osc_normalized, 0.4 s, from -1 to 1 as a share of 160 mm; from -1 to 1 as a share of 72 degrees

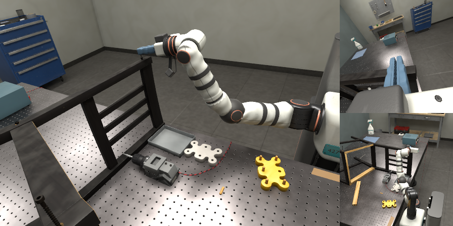R 254 -700 363, 6 -98 -19, -100 -6 -3, 3. Camera 876 -182 627, -68 -47 -56, -51 86 -10

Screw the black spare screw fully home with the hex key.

[-0.013, -0.012, 0.046, 0.005, -0.030, 0.161, 1.00]
